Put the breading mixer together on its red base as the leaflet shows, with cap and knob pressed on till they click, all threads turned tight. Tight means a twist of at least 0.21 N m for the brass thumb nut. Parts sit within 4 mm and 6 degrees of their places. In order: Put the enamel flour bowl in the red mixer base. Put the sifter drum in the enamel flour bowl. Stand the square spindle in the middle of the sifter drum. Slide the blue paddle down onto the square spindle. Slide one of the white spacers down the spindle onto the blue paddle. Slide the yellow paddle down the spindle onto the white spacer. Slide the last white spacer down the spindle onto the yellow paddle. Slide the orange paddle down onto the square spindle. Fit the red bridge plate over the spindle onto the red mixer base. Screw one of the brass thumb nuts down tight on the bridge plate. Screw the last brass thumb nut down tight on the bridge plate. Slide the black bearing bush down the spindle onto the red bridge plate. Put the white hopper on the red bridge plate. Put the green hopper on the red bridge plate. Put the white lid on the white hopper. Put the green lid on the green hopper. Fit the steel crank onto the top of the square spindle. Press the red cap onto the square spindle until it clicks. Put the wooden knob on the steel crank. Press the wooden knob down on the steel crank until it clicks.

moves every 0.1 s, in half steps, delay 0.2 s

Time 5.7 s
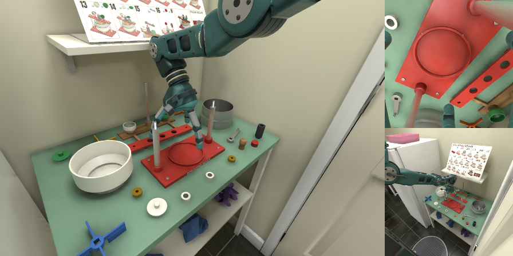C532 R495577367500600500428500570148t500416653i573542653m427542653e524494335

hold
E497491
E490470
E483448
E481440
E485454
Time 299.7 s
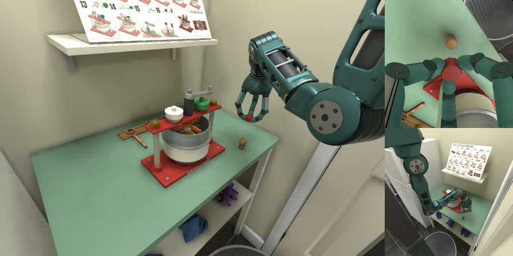C532 R552568391500600498462498408019t500485651i518510652m484509652e565529316

R431422475500462503500t500526484i465481473m536481471
R430426474499462504500
R425430472499462501500i465481473m536481471
R422434472499462501500i465481473m536481471
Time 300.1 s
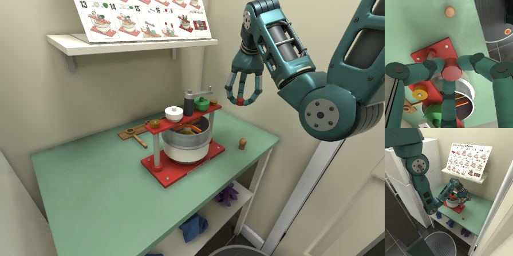C532 R538551386500600498488498401019t500485651i518510652m484509652e562529321

R420442472499462501500i465481473m536481471
R417448472500462503500i464481473m536481471
R415464474501464501500i464481473m536481471
R413478474500466500500i464481473m536481471
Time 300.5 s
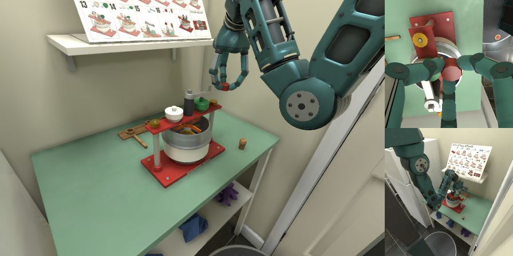C532 R522538380500600499516499401019t500485651i518510652m484509652e555528328

R421490477500468500500t500525485i464482473m536481471
R431496481500474503500i464482473m536481471
R446500485500480503500i464482473m536481471
R462500490500486500500i464482473m536481471
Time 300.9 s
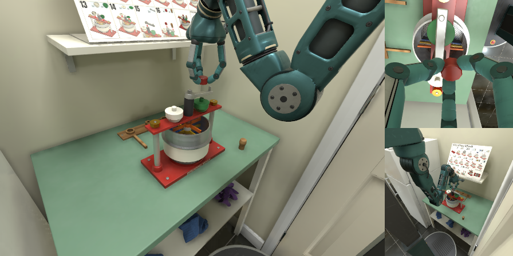C532 R505535375501600500538500408019t500485651i518510652m484509652e547526331

R480498494500492500500i464482473m537481471
Ri464482473m537481471
R500500500i464482473m537481471
Ri464482473m537481471
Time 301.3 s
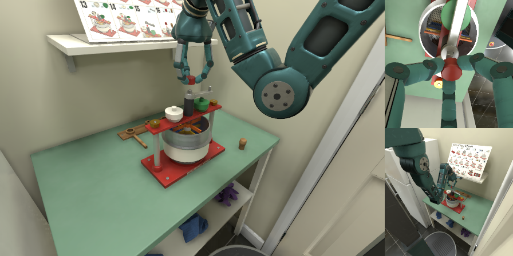C532 R500535374501600500545500411019t500485651i518510652m484509652e544526332

Ri464482473m537482471
Ri464482473m537482471
R500502500i464482473m537482471
R500506503i464482473m537482471
R500510503i464482473m537482471
R500512503i464482472m537482470
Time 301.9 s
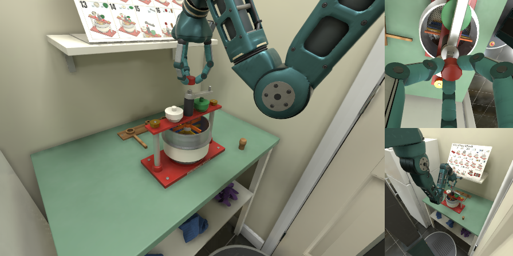C532 R500536374500600500545500410019t500485651i518510652m484509652e545526331

R497512503i464482472m537482470
R497512503497500500500i464482472m537482470
R499512501i464483473m537482471
R499510501i464483473m537482471
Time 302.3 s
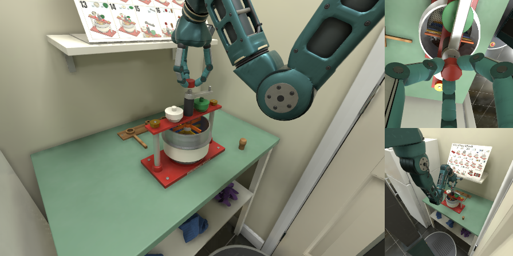C532 R500539374501600499545499410019t500485651i518510651m484509652e546526331

R500512500i464483472m537482470
R500512500i464483472m537482470
R500512500i463483472m537482470
R500512500i464483473m537482470
